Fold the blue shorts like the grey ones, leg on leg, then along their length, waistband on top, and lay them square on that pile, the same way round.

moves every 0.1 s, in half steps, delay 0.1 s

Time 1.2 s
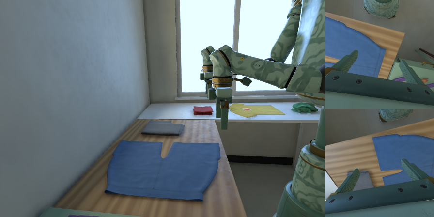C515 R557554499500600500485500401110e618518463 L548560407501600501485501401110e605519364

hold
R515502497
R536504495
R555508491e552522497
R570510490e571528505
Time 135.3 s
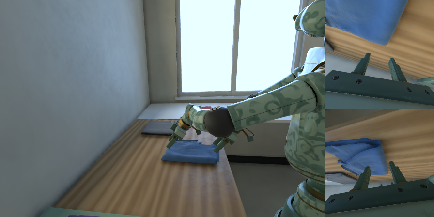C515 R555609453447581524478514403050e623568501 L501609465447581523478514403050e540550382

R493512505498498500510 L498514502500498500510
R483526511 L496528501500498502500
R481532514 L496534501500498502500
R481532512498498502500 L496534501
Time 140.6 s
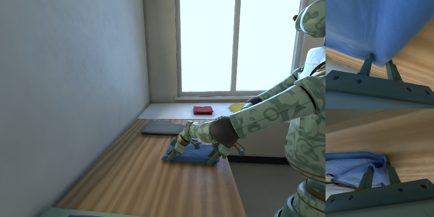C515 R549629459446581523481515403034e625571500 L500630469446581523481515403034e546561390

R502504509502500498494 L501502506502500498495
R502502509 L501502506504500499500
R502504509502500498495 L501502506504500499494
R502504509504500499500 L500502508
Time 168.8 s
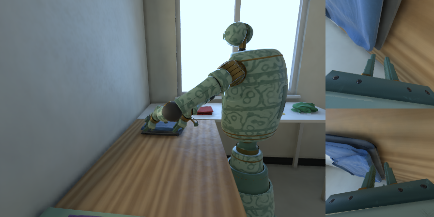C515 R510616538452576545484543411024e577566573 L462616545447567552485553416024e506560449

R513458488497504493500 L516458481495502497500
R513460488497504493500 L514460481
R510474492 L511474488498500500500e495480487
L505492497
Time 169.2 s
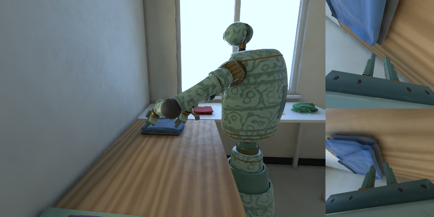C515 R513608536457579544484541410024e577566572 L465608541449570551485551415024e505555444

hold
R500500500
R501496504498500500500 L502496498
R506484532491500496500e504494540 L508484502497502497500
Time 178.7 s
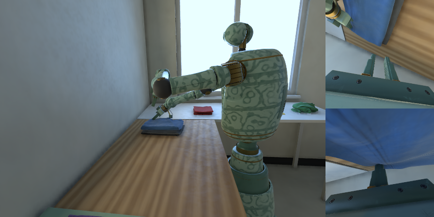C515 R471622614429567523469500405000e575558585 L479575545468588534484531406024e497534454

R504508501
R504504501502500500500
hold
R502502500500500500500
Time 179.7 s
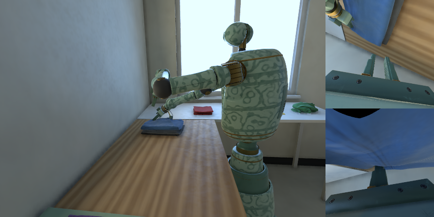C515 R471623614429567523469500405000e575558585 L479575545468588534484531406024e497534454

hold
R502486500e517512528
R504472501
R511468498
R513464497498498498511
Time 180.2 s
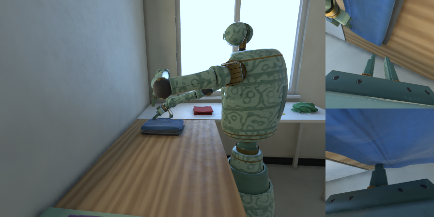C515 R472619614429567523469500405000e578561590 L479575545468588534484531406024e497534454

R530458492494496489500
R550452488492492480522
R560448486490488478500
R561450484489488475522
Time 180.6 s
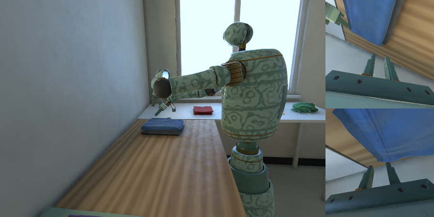C515 R481609612437576516473499404033e589565603 L479575545468588534484531406024e497534454

R561450484487488473500e520484541
R558450486487488473522
R560452486489488473500
R560450486489490473511
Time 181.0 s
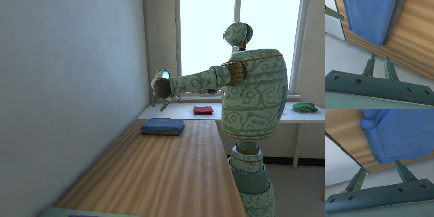C515 R492600609449586506480495402077e592562609 L479575545468588534484531406024e497534454

R559452484489492473500
R557454483491494476511
R555458483493496476500
R555458483493498474500
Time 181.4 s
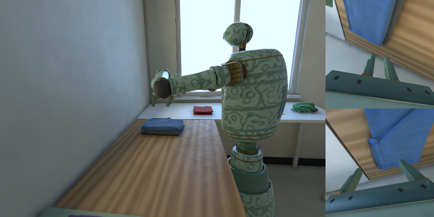C515 R505590606465594499483492402099e594558615 L479575545468588534484531406024e497534454

R557458483493498474500
R556456485493498474500
R557456483491498474500
R552460485493498476500
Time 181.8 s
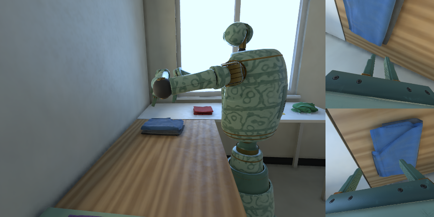C515 R517582603483598494483491402099e594551619 L479575545468588534484531406024e497534454

R533474489495498485500
hold
hold
hold
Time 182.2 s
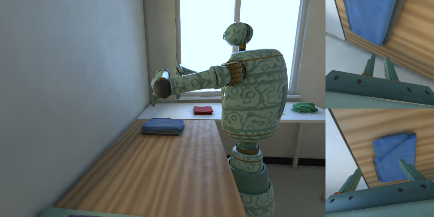C515 R523578601491599491483490402099e595545622 L479575545468588534484531406024e497534454

hold
hold
R492514478501500506483 L494516509496500501493
R487530456504500511467 L486534517493500505487
R485538448505502513500 L481542523491500506500
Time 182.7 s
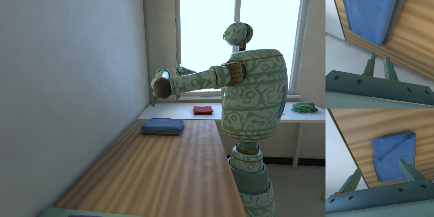C515 R521580598489599492483490402072e594548621 L478577546467589533483529406010e497535457

R483536447507502516483 L481540523490500508489
R483536445507500516500 L483538521490498508500
R485536448505500515484 L484538519491498506500
R485536448505502515500e498544469 L483540521491500506500
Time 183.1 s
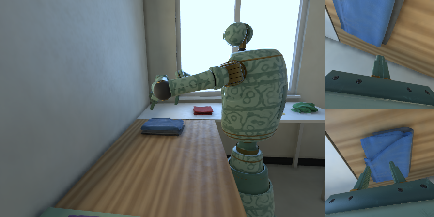C515 R518587588480598496483493402049e593554617 L474585550463589527483522404000e497538463

R485536448505502515483 L483540521492500507500
R485536448505500513500 L483538521492498507500
R485536446505500513484 L483538521490498508500
R485536448507502516500 L483538521490500508500
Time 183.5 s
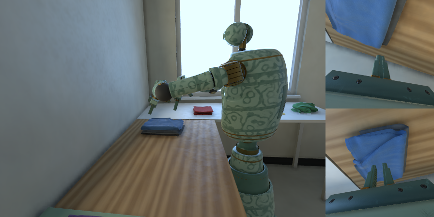C515 R514595577469595500484495401016e593562610 L470594555459589521483515403000e498542471

R485536448507502516500 L483540521491500506500e510510541
R485536446505500515500 L483540521492500507500
R485536448505500515500 L483536521492500507500
R484536450505502515500 L483538521491500506500
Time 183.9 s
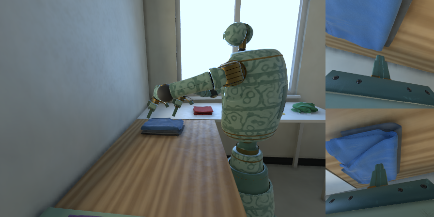C515 R511603565459591505483498401000e592569602 L466603560455588514482506402000e500544481

R486536452505502513500 L484538519491500506500
R492532470 L491534512495500505500
R498528489501500504500 L499528504
R500526498 L502526500
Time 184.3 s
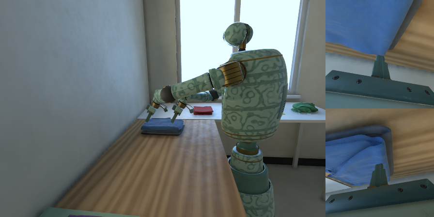C515 R507611556452587509483500402000e591574595 L463611564451587509482500402000e504548489

R502526498 L500526500
R502526500 L500526500
R500526500 L502526498
R502526500 L502524500
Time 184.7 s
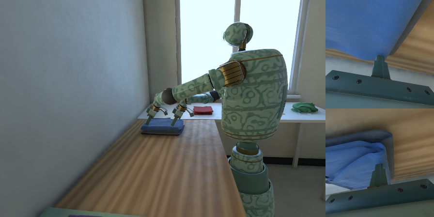C515 R507617556451587509483500402000e593576594 L463618564451587509483500402000e506552491

R502524498 L502524500
R502514498 L500516498
R500506500
L500498500
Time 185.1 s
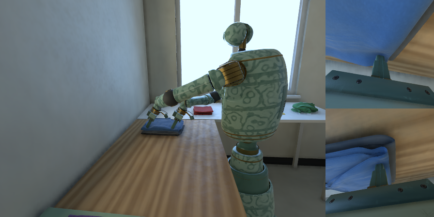C515 R507621556450586508483500402000e593577594 L463622564451587509482500402000e507553491

hold
hold
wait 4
R500502500 L500500498
L500502498
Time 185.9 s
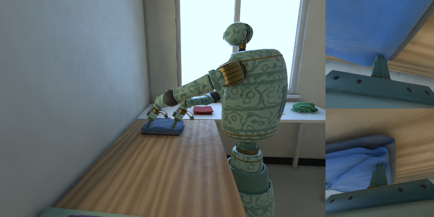C515 R507622556450586508483500402000e593577594 L463622564451587509482500402000e507553492

hold
R500502500 L500502500
L500502500
R502502500 L500502500
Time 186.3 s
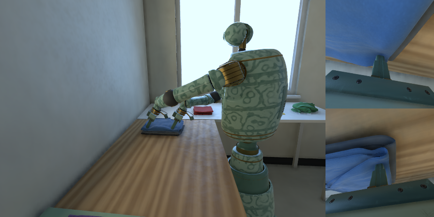C515 R507622556451586508483500402000e593577594 L463622564451587509482500402000e507553491

R502502500 L500502500
hold
R500502498 L500502498
R499502494 L501502494
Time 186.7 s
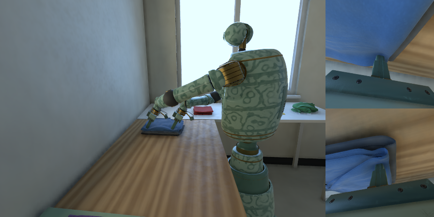C515 R507623556450586508483500401000e594577594 L463623564451587509482500402000e508554492

R500502490 L500502492
R498502489 L498502489
R498502489 L498502489
R498502489 L498502489
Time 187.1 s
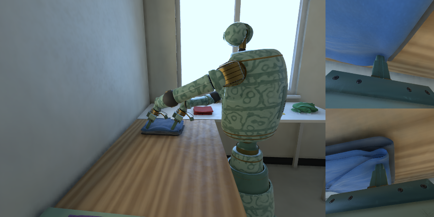C515 R507623554450586509483500402000e593577592 L463623562451587509482500402000e507554490

hold
R501500496 L499502496
hold
L500500498
hold
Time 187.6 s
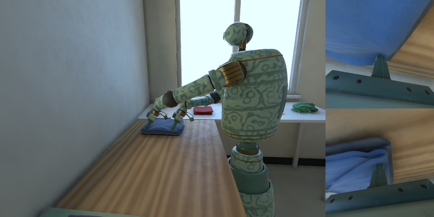C515 R507623553450586509483500402000e593577591 L463623561451587509482500402000e507554489

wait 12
R501500504 L501500504
R502500509 L502498509500498500500
R501500513500500498500 L502498511
R501496513 L502496511
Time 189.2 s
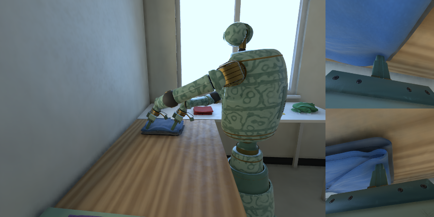C515 R507623554451587508483500401000e593577592 L463623562451587508483500401000e507554490

R502482509 L502482509
R501468504 L501466504
R500458500 L500458502
R502458500500500500516 L502460498502500498510
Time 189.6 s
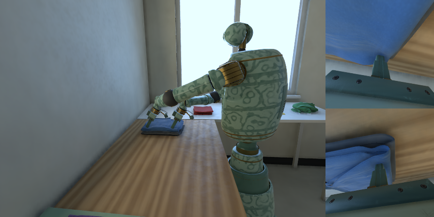C515 R507620556451587509483500402000e593577593 L463620563451587508483500401000e507553491

R510460512499498496500 L508472490508502493500
R517462524498498489517 L515484479517502487509
R520460529499500487500 L519490476522502484500
R522460529499500487516 L520492474522504482508
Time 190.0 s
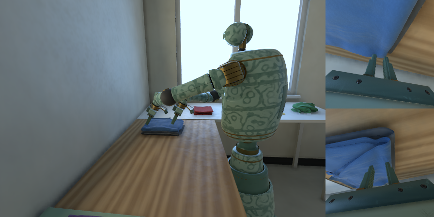C515 R510610559455589507484500401032e592573598 L465613560457589516483510402018e502551480

R522462529497500485500 L520492474522504482500
R522462531497500485515 L520492474522502484509e491496435
R520462529499500487500 L520492474522502484500
R522462529499500487516 L520492474520504482509
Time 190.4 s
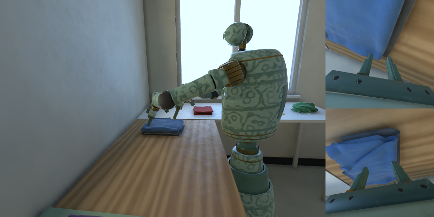C515 R514602566464593506484500401063e592569603 L469612555468589532483527405035e501551465

R522462529499500485500 L520492474522504482500
R520462529499500485515 L519492476522504482500
R516466530497500487500 L521500480522506482500
R510468531496500489516 L523508487524510485500
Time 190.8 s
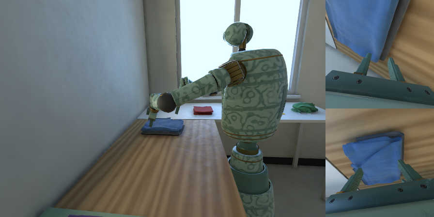C515 R518595571472596505483500401094e591564607 L473610550479587545485542411044e501551456

R508470530496500489500 L523512488524510485500
R508470528496500489500 L523512488524510485500
R508470528496500489500 L523512488526510483500
R508470530498500489500 L523512487526510483500
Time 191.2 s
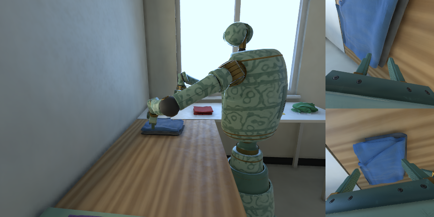C515 R520588578480598502483498401110e591558612 L478612547492579560485559421044e504554446

R506468530496500489500 L523510487524510485500
R506468528496500489500 L523510488524512485500
R508470528496500489500 L523512488526512485500
R508472528498500489500 L521512490523510487500
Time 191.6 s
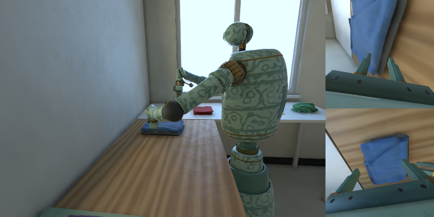C515 R522581584488599499483497402110e590550616 L482615545506567574488574434044e508558440

R505482517 L514506493516506491500
R501492504498500498500
hold
hold
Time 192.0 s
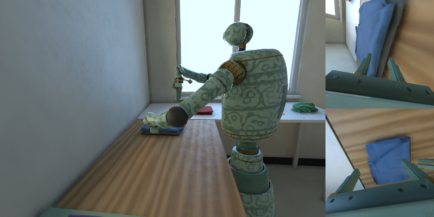C515 R523578588493600497483496402110e590546618 L485616543514557581490582444044e511563438

R492516517496502509489
R484532536490502518479
R482542547487504522500
R482540547487504522490e538564494
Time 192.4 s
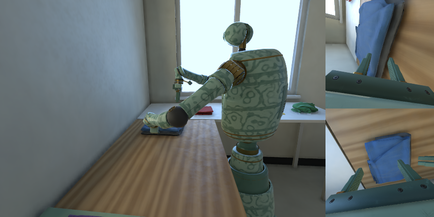C515 R520582593485599492482490402089e595554618 L485616543514557581490582444044e511563438

R481538543487504522500
R481538543487504522489
R480540545487504522500
R482540545487504522490
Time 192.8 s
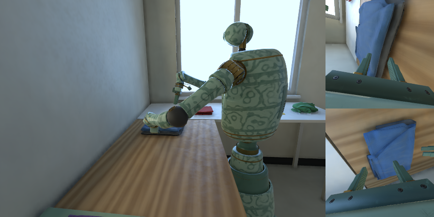C515 R517589601472595485482479404068e600563616 L485616543514557581490582444044e511563438

R481538543489506524500
R478536538489506524490
R468536528487506522500
R454534517486508519500
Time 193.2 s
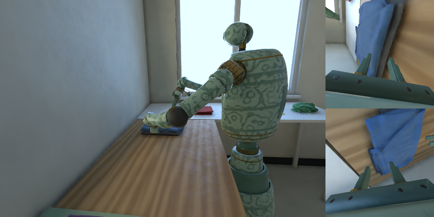C515 R512598610456587477484467407048e606570615 L485616543514557581490582444044e511563438

R447532509486510519500
R445532507485510521500
R447532507485510521500
R447532507485510521500
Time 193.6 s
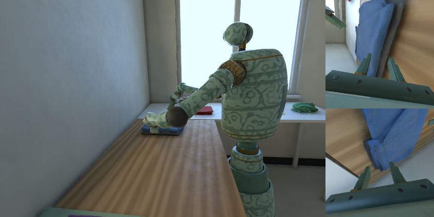C515 R502605614443577471484455412048e603573609 L485616543514557581490582444044e511563438

R445530509488510520500
R447530507488510520500
R465528499
R488528491
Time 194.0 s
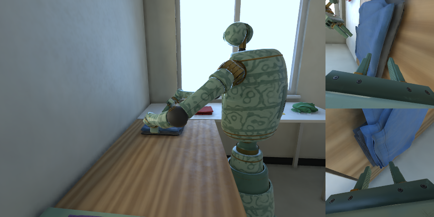C515 R491613616431565468486444418048e595571604 L485616543514557581490582444044e511563438

R497524487500502502500 L502498500
R499524487
R498514491
hold
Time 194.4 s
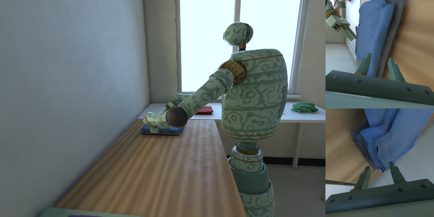C515 R489619613429563468486443419048e593572601 L485616543514557581490582444044e511563438

hold
hold
R519502496
R537504489
